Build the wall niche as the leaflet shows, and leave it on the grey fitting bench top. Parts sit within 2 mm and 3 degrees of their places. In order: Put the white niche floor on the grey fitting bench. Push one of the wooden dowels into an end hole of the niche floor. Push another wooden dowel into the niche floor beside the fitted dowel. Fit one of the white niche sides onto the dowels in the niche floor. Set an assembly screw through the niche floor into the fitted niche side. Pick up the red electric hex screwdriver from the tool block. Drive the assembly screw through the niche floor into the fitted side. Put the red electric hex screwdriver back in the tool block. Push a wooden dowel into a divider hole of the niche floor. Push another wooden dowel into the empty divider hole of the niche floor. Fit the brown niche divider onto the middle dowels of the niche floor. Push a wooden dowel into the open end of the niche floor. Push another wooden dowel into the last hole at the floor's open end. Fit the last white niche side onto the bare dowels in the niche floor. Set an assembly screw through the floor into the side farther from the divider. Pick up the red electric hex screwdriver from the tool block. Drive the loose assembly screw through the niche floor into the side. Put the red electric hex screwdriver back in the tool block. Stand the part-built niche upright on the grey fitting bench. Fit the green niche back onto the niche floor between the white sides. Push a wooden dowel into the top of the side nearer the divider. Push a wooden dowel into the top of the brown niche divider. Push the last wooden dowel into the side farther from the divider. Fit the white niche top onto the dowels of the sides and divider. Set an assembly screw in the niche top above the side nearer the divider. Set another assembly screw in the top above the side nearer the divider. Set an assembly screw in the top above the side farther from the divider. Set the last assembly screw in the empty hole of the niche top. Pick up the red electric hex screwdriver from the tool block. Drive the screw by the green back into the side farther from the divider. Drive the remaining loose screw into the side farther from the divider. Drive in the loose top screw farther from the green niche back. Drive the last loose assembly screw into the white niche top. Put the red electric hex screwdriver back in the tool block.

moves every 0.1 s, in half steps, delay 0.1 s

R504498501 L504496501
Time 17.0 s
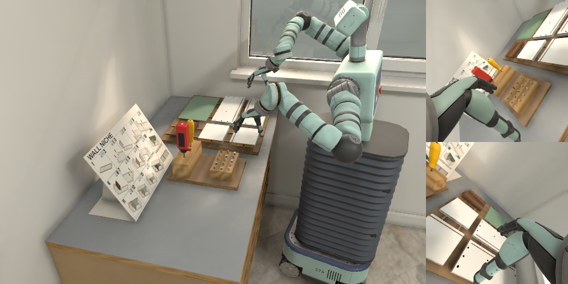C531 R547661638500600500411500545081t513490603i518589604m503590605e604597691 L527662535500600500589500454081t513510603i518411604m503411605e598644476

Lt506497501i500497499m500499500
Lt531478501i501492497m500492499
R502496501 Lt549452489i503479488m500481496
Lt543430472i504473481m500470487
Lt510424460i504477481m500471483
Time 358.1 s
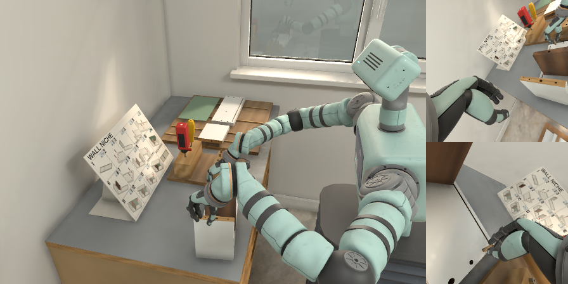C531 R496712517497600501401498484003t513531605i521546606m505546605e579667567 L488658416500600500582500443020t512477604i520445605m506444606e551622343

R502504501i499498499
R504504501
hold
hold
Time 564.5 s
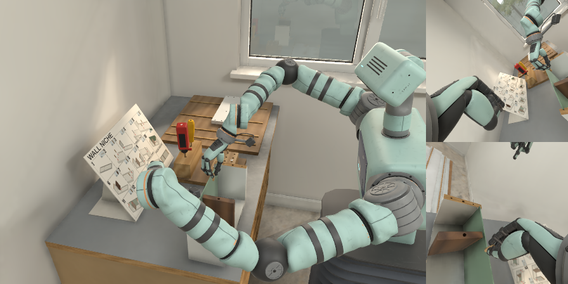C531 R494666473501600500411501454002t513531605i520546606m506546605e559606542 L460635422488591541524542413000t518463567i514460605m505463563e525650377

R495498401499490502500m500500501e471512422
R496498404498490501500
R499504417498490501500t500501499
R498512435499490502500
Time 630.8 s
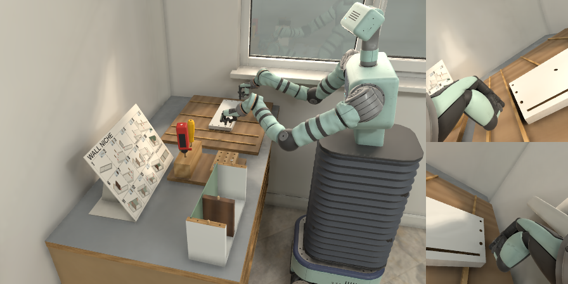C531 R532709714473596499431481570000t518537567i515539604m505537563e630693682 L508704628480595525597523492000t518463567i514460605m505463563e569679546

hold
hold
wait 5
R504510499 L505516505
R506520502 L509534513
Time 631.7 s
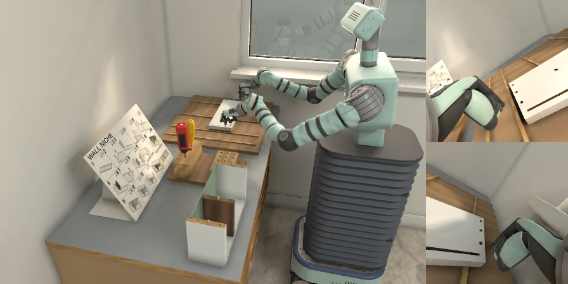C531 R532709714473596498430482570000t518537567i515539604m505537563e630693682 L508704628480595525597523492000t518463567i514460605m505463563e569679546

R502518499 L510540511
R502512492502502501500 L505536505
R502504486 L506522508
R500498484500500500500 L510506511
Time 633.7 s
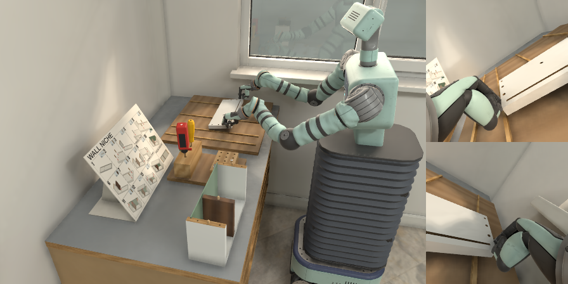C531 R532710710473596499431482570000t518537567i513546606m505537563e630694680 L510710632480595525597522492000t518463567i514460605m505463563e572680550

R496446482i502489496e481488503 L502444492i501504499
R498442485i502489496 L503444497
R499442487i502488496 L504442499i501503499
R499442489 L504442501i500504499e481474503
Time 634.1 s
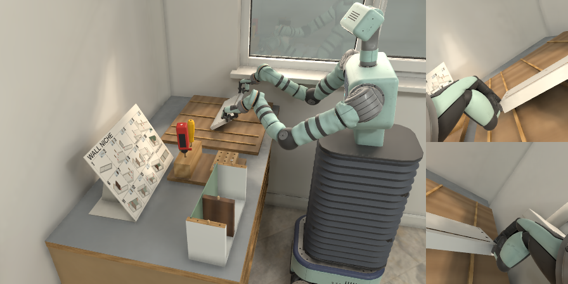C531 R531699708473596499431482570000t518537567i514544606m505537563e626692680 L510699629480595525597522492000t518463567i514460605m505463563e569678548

R498442491i502489496 L504442501e475464500
R499452489i502487495 L506450502e481470503
R499462489 L505462503e485474502
R499476489 L507476506e489482503
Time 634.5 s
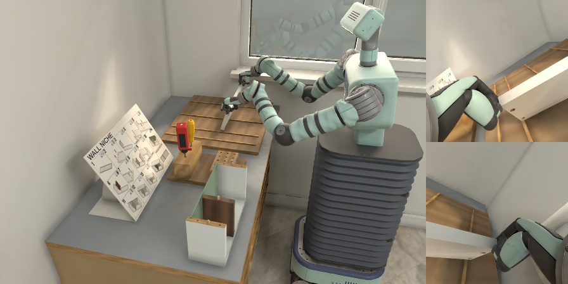C531 R531689708473596499431482570000t518537567i515542605m505537563e622690680 L509689629480595524597522492000t518463567i515461604m505463563e566673548

Li500502499
R497492487
R497492487 Li500502499
Ri498491496 Li500503499
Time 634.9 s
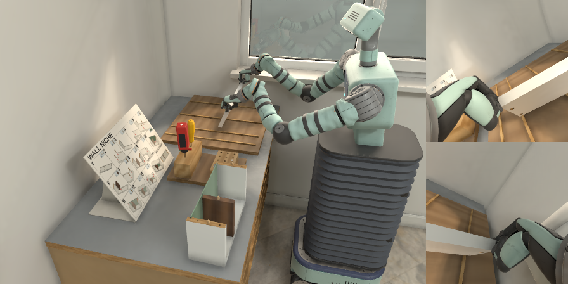C531 R531687708474596499431482570000t518537567i518539604m505537563e621689681 L509687629480595524597523492000t518463567i514460605m505463563e564671547

hold
Ri498492496
hold
Li501505498
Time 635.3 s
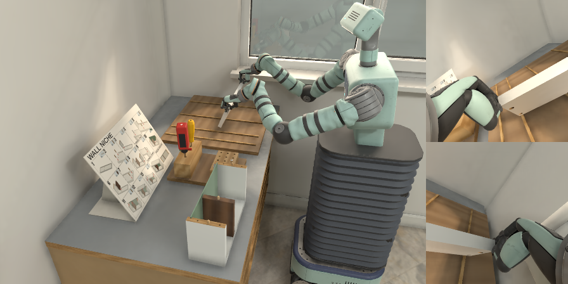C531 R531687708474596499431482570000t518537567i517538604m505537563e621689681 L509687629480595524597522492000t518463567i514458605m505463563e564671547

hold
Ri500493497 Li501505498
Rt499500500
Li501503499
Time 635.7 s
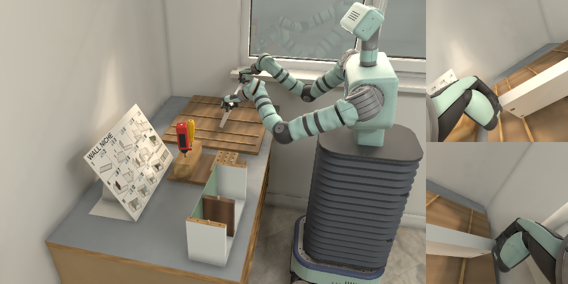C531 R531687708474596499431482570000t518537567i515539604m505537563e621689681 L509687629480595524597522492000t518463567i515461604m505463563e564671547

Ri500493497 Li501503499
Rt501500500 Li500502499
Rt501500500i500493497 Li500502499
R499492487 L507492504
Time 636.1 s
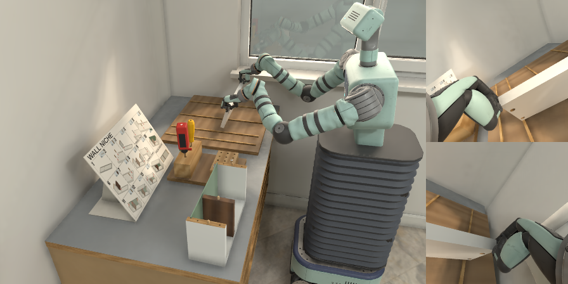C531 R531687708473596499431482570000t517537567i514539604m505537563e621689680 L509687629480595524597522492000t518463567i515461604m505463563e564671547

R499480481i500494497 L507480496
R497464470 L506464485
R498450460 L506452477
R499442456 L505444472
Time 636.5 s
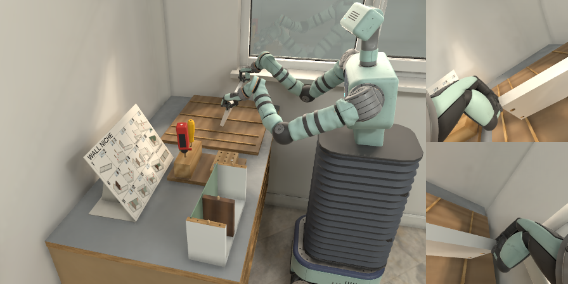C531 R531682705473596499431482570000t518537567i514540604m505537563e619688679 L509682626480595524597523492000t518463567i515462604m505463563e564671546

R499442450 L505442466
R498444446i500494497 L506446462
R497450439 L505450456e488490474
R497454433i499495497 L503454449
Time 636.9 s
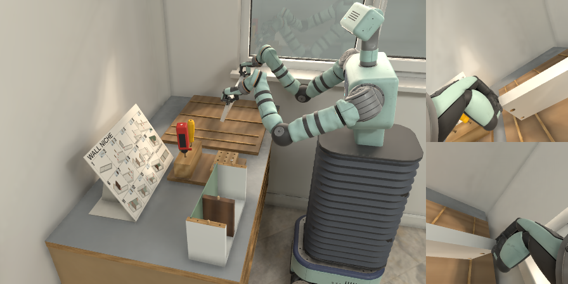C531 R531672697473596499431482570000t518537567i514540604m505537563e612686674 L509671617480595525597523492000t518463567i515462604m505463563e562670542

R497456427499500502500 L503458443i500501499
R498460423i499496498e466488456 L503462441
R498464421e471486468 L504464439500502500500
R496464422i498496498e473482476 L502466438i500501499
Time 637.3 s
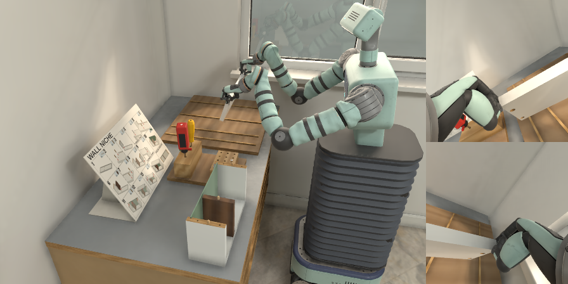C531 R531664683473596499432481571000t518537567i514541605m505537563e605685665 L509664604480595525597523492000t518463567i515461604m505463563e561670534

R496464422i498496498e473478476 L502466438i500500499
R498464423e473480462 L502466438500502500500
R499464423500500500500i498496498e471480447 L504466439
R500464421e470480440 L504464437
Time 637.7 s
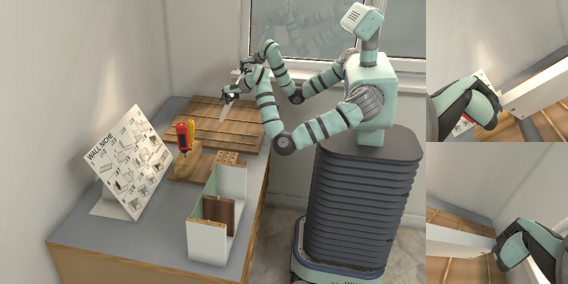C531 R530657668473596499432481571000t518537567i514542605m505537563e600681659 L508657589480595525597522491000t518463568i515461604m505463563e560669524

R499466425 L502466438
R498468429 L502468445500502500500i500500499
R499472442e483480469 L503472457i500500499
R499478456i498496498e488482491 L505478472i500499499
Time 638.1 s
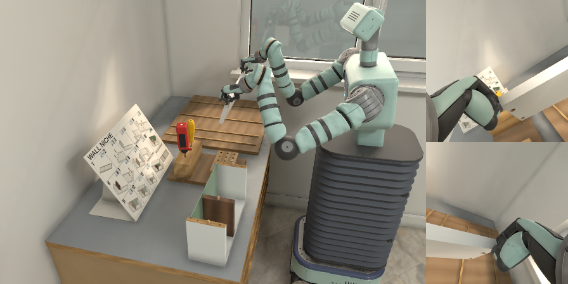C531 R530651654473596500433481571000t518537567i514543605m505537563e595678645 L507651575480595525597522491000t518463567i515461604m505463563e561667514

R500486475e492488498 L505486489
Li500499500
Li500498500
Li500498500
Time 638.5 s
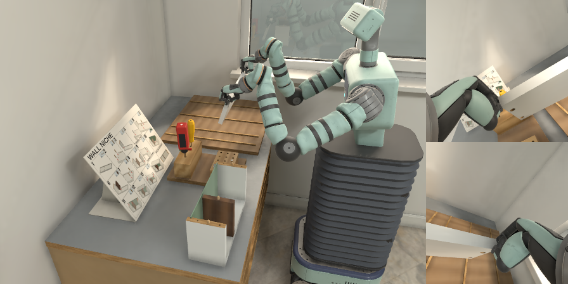C531 R530650650473596500433481571000t518537567i514543605m505537563e593676644 L507650571481595525597522491000t518463567i515461604m505463563e561666511

L507494506502502501500i500497500
Li500497500 B499503500
Li499497500 B497509500
Li500497500 B495516500
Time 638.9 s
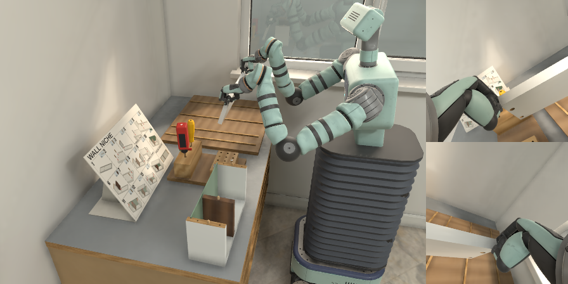C531 R530650650473596499432482571000t518537567i514543605m505537563e593676643 L507650571481595525597522490000t518463567i514459605m505463563e561666511

Li500497500 B494523500
Li500497500 B492529500
Ri499495498 Li500498500 B489536500
Li500498500 B487542500
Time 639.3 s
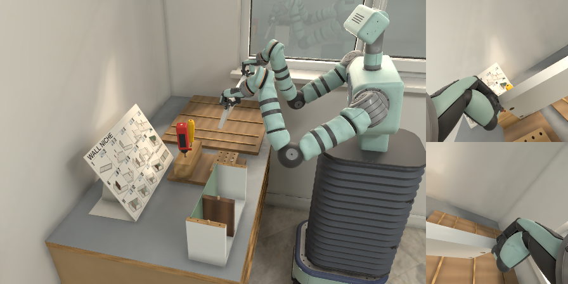C531 R530650638473596499432482571000t518537567i514543605m505537563e594676633 L507650559481595525597522490000t518463567i514457605m505463563e561666500

Li500499499 B486547500
B485552500
Li500499499 B483556500
Li500499499 B482559500
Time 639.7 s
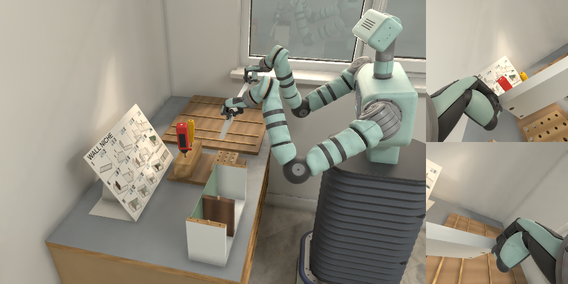C531 R531650615473596499432482571000t518537567i514543605m505537563e595676612 L508650537481595525597522490000t518463567i514457605m505463563e562666479

Li500499499 B482562500
Li500499499 B481565500
Li500500499 B480567500
Li500500499 B480567500
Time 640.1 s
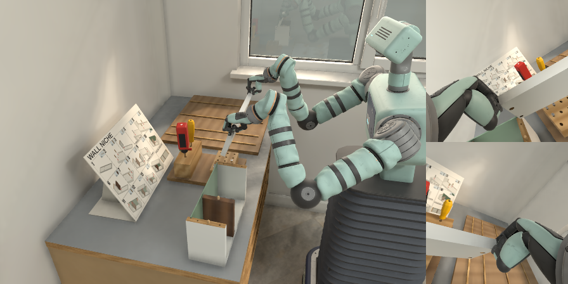C531 R532650585473596499432482571000t518537567i514543605m505537563e596676583 L509650507481595525597522490000t518463567i514457605m505463563e563666450

Li500500499 B480567500
B481566500
B481564500
R501496496 Li500499499 B482561500
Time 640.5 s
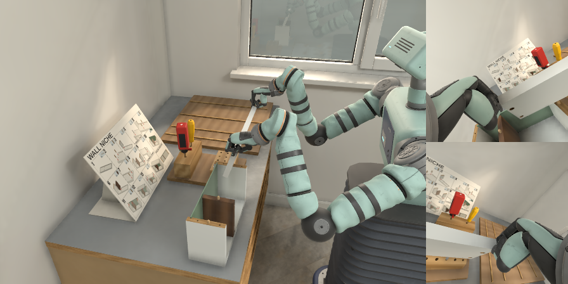C531 R534650554473596500432481571000t518537567i514543605m505537563e597676552 L511650475481595525597522490000t518463567i514458605m505463563e565666419

Li500499499 B483558500
Li500499499 B484554500
Li500500499 B485550500
Li500500499 B486545500
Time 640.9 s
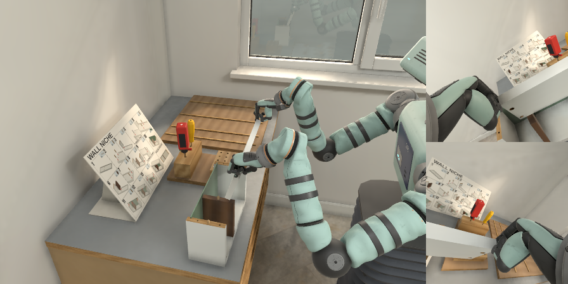C531 R535650527473596500432481571000t518537567i514543605m505537563e598676524 L512650449481595525597522490000t518463567i514457605m505463563e566666392

L508494510i500500499 B488540500
Ri499496498 Li500499499 B490534500
Li500499499 B492527500
Li500499499 B494520500
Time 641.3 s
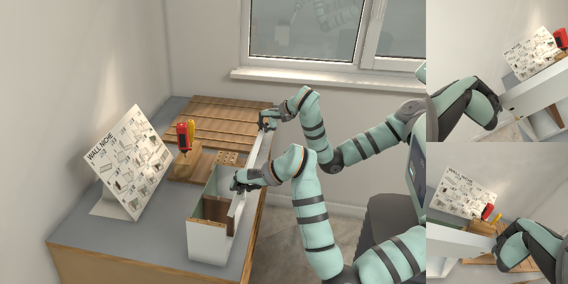C531 R535650509473596500432481571000t518537567i514543605m505537563e599676505 L513650431481595526597522490000t518463567i514458605m505463563e566666373

Li500499499 B496513500
Li500499499 B498506500
Li500499499
Li500499499
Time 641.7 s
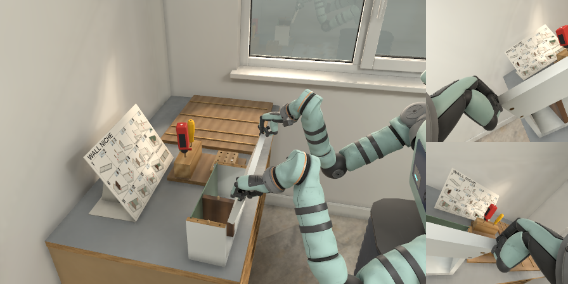C531 R536650504473596500432481571000t518537567i514543605m505537563e599676499 L513650426481595525597522490000t518463567i514458605m505463563e567666366

Li500499499
Li500499499
Li500499499
hold
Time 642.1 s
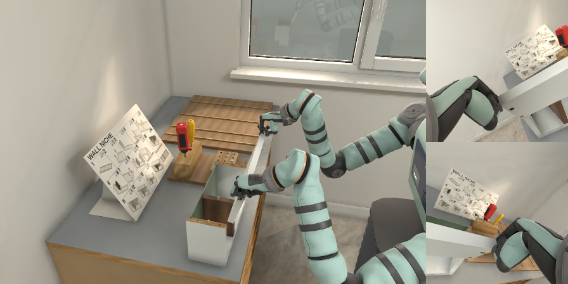C531 R536650505473596500433481571000t518537567i514543605m505537563e599676499 L513650426481595525597522490000t518463567i514458605m505463563e567666366

hold
hold
R503512495i499496498 L511512507
R506528493 L513530505
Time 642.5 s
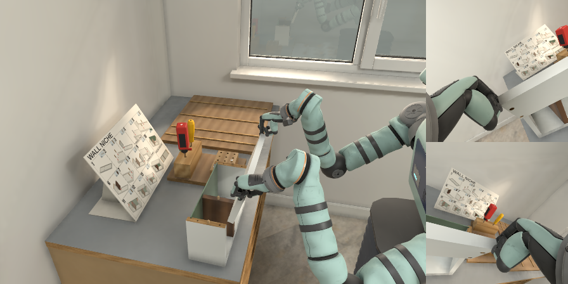C531 R536650505473596500433481571000t518537567i514543605m505537563e599676499 L513650426481595525597522490000t518463567i514458605m505463563e567666366

R508534494 L513536505
R506534493i499496498 L511534507
R492524498 L497524512500500500500
R476512504 L481512516
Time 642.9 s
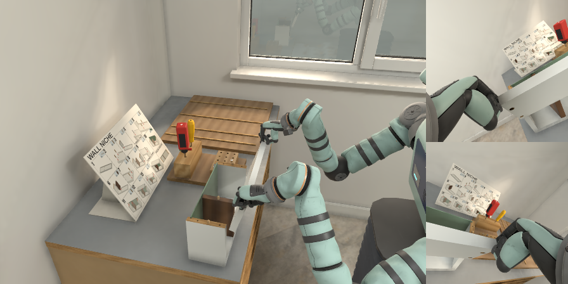C531 R536658505473596500433481571000t518537567i514543605m505537563e604681502 L514659426481595525597522491000t518463567i514458605m505463563e571672364

R465502505i499496498e488480536 L471502517
R461494506i499496498e485472535 L466494518i500499500
R461488506e482468530 L466488520
R461486506e482466528 L466486518
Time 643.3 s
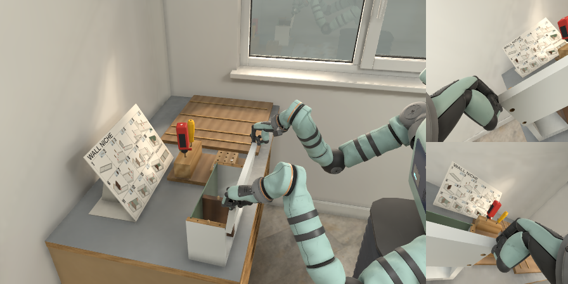C531 R528660507474596500432482571000t518537567i514543605m505537563e602678509 L506660429481595525597522491000t518463567i514458605m505463563e569671367

R461488506e483464533 L466488518
R461490506e484464531 L464490519i500498500
R461496506e487468526 L464496519i500498500
R461502506 L464500518i500498500
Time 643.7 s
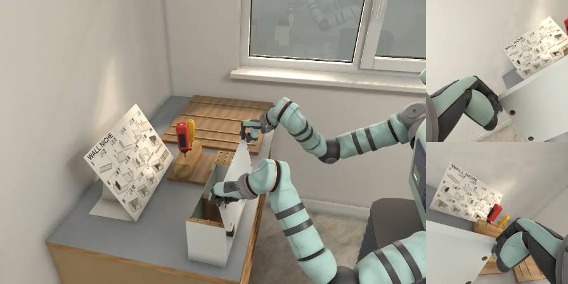C531 R519659510474596500432482571000t518537567i514542605m505537563e599671515 L497659431481595525597522491000t518463567i514458605m505463563e566667371

R464506505i499497498 L466506518i500497500
R465510505i499497498 L468512519i500497500
R465516505 L471516517i500497500
R468520504 L473518516i500497500
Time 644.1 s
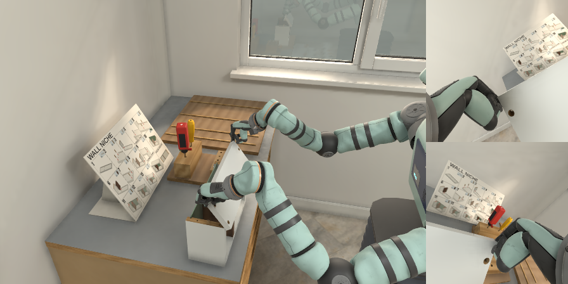C531 R511662512474596500432482571000t518537567i514542605m505537563e597666518 L488662434481595525597522491000t518463567i514458605m505463563e564664374

R470522503 L476524514i500497500
R475524502 L478526515i500497500
R480524499 L482524514i500497500
R484518498 L489518512i500497500
